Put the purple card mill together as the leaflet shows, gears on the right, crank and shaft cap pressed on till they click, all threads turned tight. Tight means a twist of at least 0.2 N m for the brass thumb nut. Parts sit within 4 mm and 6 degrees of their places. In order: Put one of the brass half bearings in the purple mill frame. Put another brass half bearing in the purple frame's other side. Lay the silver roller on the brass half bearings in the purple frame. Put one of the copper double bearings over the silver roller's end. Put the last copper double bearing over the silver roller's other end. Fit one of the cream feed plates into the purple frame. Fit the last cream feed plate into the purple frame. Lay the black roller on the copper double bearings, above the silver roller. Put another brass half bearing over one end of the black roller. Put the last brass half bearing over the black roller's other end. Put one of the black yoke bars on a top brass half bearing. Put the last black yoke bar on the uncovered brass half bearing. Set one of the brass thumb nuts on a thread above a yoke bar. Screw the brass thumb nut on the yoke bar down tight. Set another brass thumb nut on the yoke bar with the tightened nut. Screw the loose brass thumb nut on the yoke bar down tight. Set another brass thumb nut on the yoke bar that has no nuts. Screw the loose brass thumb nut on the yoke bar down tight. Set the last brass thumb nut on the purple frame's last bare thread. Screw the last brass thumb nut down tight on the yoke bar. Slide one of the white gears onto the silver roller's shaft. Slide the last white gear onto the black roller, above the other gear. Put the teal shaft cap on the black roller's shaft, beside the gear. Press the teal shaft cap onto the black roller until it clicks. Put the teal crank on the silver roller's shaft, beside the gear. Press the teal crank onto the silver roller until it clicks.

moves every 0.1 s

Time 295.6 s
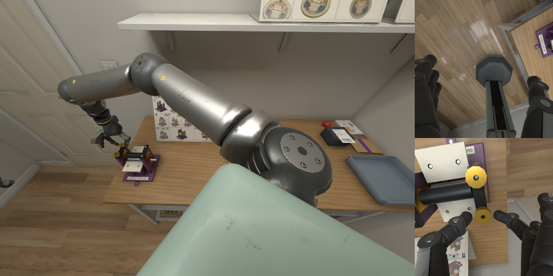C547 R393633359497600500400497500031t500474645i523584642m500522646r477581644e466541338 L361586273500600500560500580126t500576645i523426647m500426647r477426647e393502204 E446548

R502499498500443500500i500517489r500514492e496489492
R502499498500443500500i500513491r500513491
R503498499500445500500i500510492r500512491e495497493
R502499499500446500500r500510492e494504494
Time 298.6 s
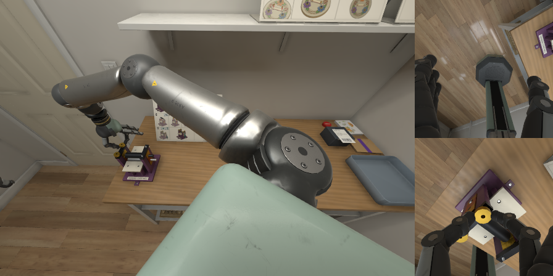C547 R394633359502600502572497569021t500479645i523599632m500517646r477599632e462541333 L361586273500600500560500580126t500576645i523426647m500426647r477426647e393502204 E446548

R502499499499550500500t500515494i500494505m500479491r500494505
R502499499500557500500i500494505r500493505
R503499499500557500500t500516494i500493505m500478491e494511494
R503499499500558500500i500493504r500494504e496505495
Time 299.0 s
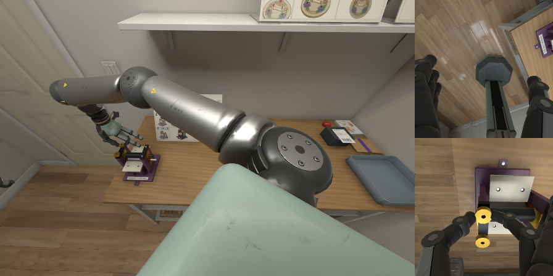C547 R394633359503600499600497496020t500480644i523592638m500517646r477591638e460546331 L361586273500600500560500580126t500576645i523426647m500426647r477426647e393502204 E446548

R503499499500557500500i500493504r500493504
R503499499500557500500t500515495i500493504r500493504e497507496
R503499499500555500500t500514495i500493504m500478491
R503499499501554500500i500493503m500479491r500495503e499506499
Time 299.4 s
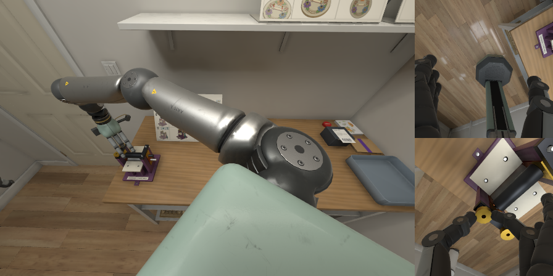C547 R393633359502600497563497422019t500480644i523584642m500518646r477584642e460548331 L361586273500600500560500580126t500576645i523426647m500426647r477426647e393502204 E446548

R503499498500555500500
R503499498500556500500t500512495i500496502m500481492r500497501e500505502
R503499498500556500500t500512496m500481493
R503498498500556500500m500482493r500499500
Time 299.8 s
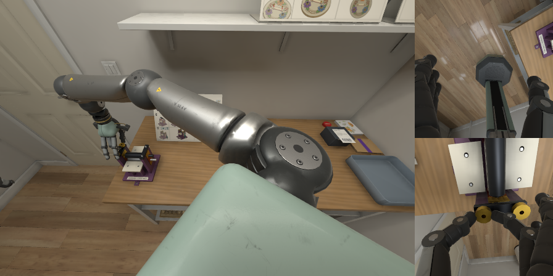C547 R393633359500600497484497401019t500480644i523578645m500517646r477580644e461550334 L361586273500600500560500580126t500576645i523426647m500426647r477426647e393502204 E446548

R503499498500557501500r500497501
R503499499500557501500
R503499499500557500500t500511496m500484494r500498501e499505501
R502499498499558500500
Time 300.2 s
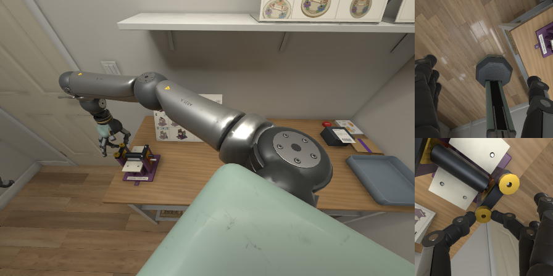C547 R393633359497600498414497448020t500480645i523578645m500517646r477578645e464552337 L361586273500600500560500580126t500576645i523426647m500426647r477426647e393502204 E446548

R502498498500558500500t500510496m500485494e498501498
R502499499500558500500
R502498499500558501500e499499498
R502498498500557501500t500511496
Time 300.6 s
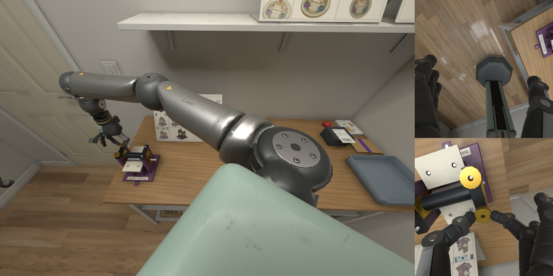C547 R393634359497600501406497533020t500479645i523578645m500517646r477578645e465553338 L361587273500600499560500580126t500576645i523426647m500426647r477426647e393503204 E446548

R502499499500557500500t500513496m500484494e494495494
R502499498500557500500t500514495m500484494e494490493
R502498498500554500500e494492493
R501499499500534501500
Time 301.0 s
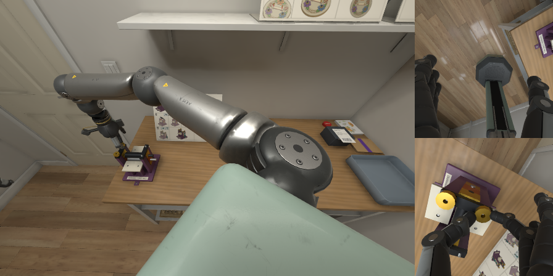C547 R393633359499600503462497592019t500480645i523578645m500517646r477578645e464549337 L361586273500600500560500580126t500576645i523426647m500426647r477426647e393502204 E446548

R502499499500512500500t500511496m500484494
Rm500485494
Rt500510497m500486495
Rt500508497m500490496
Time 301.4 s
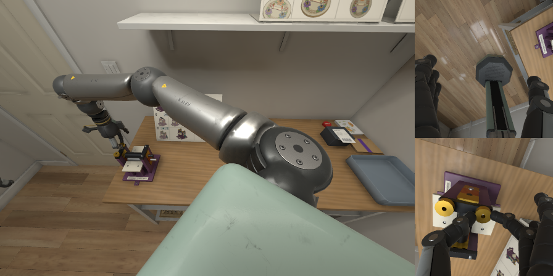C547 R393633359499600503472497596020t500479645i523578645m500517646r477578645e463549336 L361586273500600500560500580126t500576645i523426647m500426647r477426647e393502204 E446548

Rt500503499m500496499
Rt500499500m500501500
hold
R502499499500497500500t500499500m500501500
R502499499500479500500
R502499499500460501500t500497500m500503500e503490502
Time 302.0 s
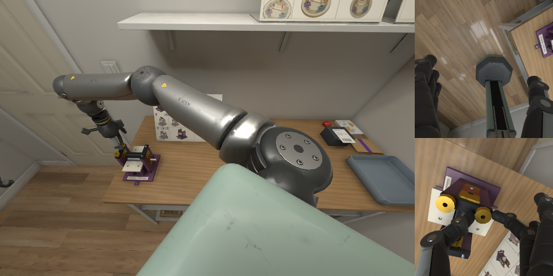C547 R393633359499600502451497587024t500477645i523578645m500519646r477578645e464548336 L361586273500600500560500580126t500576645i523426647m500426647r477426647e394502204 E446548

R502500499500452500500t500496500m500504500
R503500499500451500500t500496500
R502499498500451500500t500498500i500505498r500505498
R502499499500451500500i500514492m500502500r500514493
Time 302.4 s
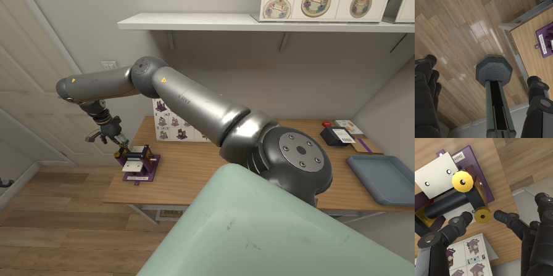C547 R393633359497600501405497531031t500474645i523580645m500522646r477580644e466543338 L361586273500600500560500580126t500576645i523426647m500426647r477426647e393502204 E446548

R502499498500451500500i500514492r500517490
R502499498500451500500i500513491r500516489
R502499499500451500500i500513491m500501500e496499495
R503500499500454500500i500511492r500507494e495506496
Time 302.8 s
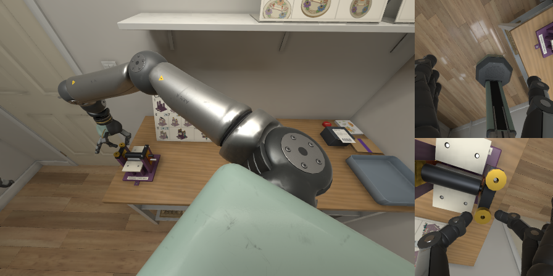C547 R393633359497600498409497458032t500474645i523597634m500524646r477595636e466540337 L361586273500600500560500580126t500576645i523426647m500426647r477426647e393502204 E446548

R502501499500471500500r500507495
R502502499500490500500i500503497r500506495
Rr500507494
Rr500504496
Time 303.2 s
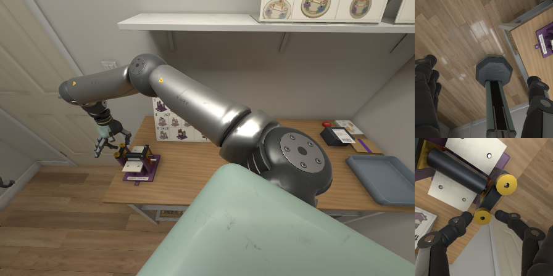C547 R393634359498600498418497444032t500474645i523602630m500524646r477601630e465542337 L361587273500600500560500580126t500576645i523426647m500426647r477426647e393503204 E446548

Rr500502498
hold
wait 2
R502501500t500504500m500497500
R502501500500499501500t500505500m500496500
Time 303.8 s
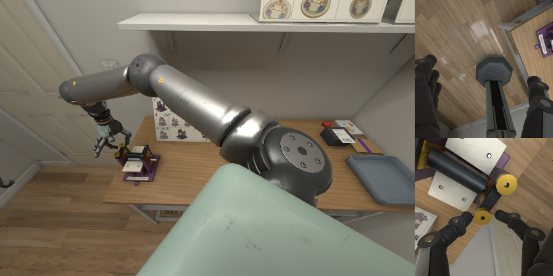C547 R393634359498600498417497444032t500474645i523602629m500524646r477602629e465542337 L361587273500600500560500580126t500576645i523426647m500426647r477426647e393503204 E446548

Rt500505500m500496500
R502499500500500500500t500505500m500496500
Rt500501500m500496500
R501499498m500496500
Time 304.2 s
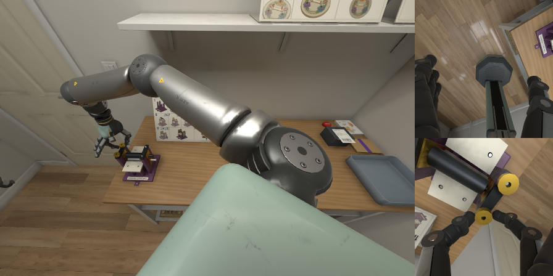C547 R393635359497600498418496443024t500478645i523602629m500520647r477602629e465542337 L361587273500600500560500580126t500576645i523426647m500426647r477426647e393503204 E446548

Rt500507498i500499501m500492497
R502499499500502500500t500520492i500496504m500475488r500495504
R502499499500509500500t500531485i500494505m500462477r500494505
R502499499500516500500t500532483i500494505m500459474r500494505
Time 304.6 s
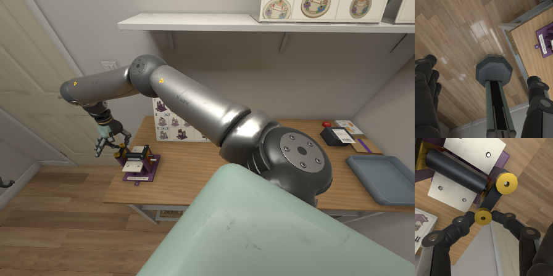C547 R393635359497600498414497448019t500480645i523600632m500517646r477599632e465542337 L361587273500600500560500580126t500576645i523426647m500426647r477426647e393502204 E446548

R502499499500519500500t500532483i500494505r500494505
R501498499500520501500i500494505m500459474r500494505
R501498499501520500500t500530484i500493505r500493505
R501498499500519500500r500493504
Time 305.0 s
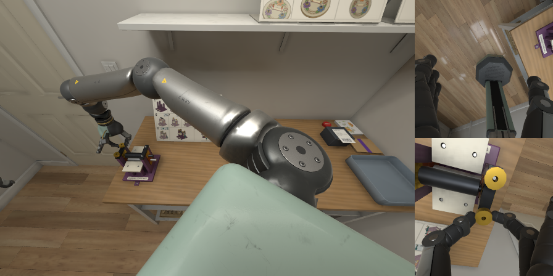C547 R393635359497600499403497475018t500481644i523593638m500517645r477592638e465544338 L361586273500600500560500580126t500576645i523426647m500426647r477426647e393502204 E446548

R501498499500512500500
Ri500496503r500494503
Ri500495503r500493504
hold
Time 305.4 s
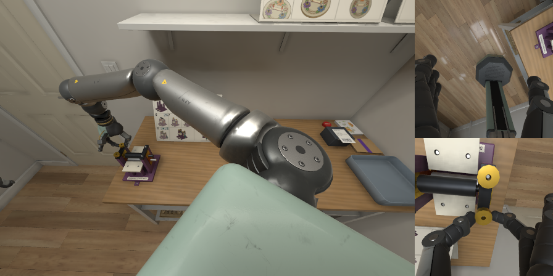C547 R393635359497600499401497486018t500481644i523587641m500517645r477585642e465545338 L361587273500600500560500580126t500576645i523426647m500426647r477426647e393502204 E446548

R501498498500502500500i500499500r500493503
R501498499500512500500i500499500r500496502
R501498498500522501500i500498501r500497501
R501498497500527501500i500496502
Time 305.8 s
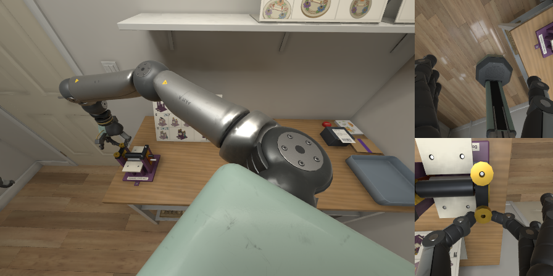C547 R393635360497600500400497503016t500481644i523584642m500515645r477579645e466546338 L361587273500600499560500580126t500576645i523426647m500426647r477426647e393502204 E446548

R501498496500525500500
R501498495500516500500
Ri500498501
hold
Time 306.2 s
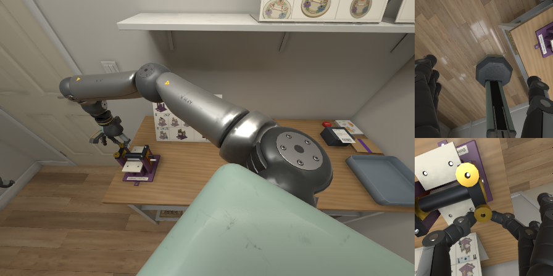C547 R394635360497600501404497527016t500482644i523581644m500515645r477578645e466547339 L361586273500600499560500580126t500576645i523426647m500426647r477426647e393502204 E446548

hold
Rt500523489m500469483
Rt500508497m500488496
Rt500499500i500501500m500500501
R499498495499497500500m500501500
R500497495500483500500
